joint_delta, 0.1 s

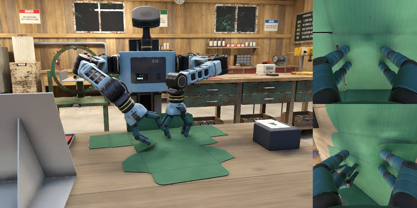R joints 93 21 -113 53 -32 63 -82, 596 -50 54, -6 65 -76, 7 -76 -65, 56, tips 19 -37 132, 19 36 131, -19 36 131, -19 -36 131. L joints 91 21 -100 83 -88 80 -24, 503 60 17, 0 0 -100, 7 -100 0, 56, tips 19 36 131, 19 -36 131, -19 -36 131, -19 37 131. Torso joints 603. Base. Camera 1435 -177 334, -97 16 -20, 17 99 -1

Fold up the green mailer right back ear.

R519552502485543561453501t500500499i500500500m500501501r500500500 L493500496498496491498498t500500500i500502501m500501500r500496500 T499 B500500500
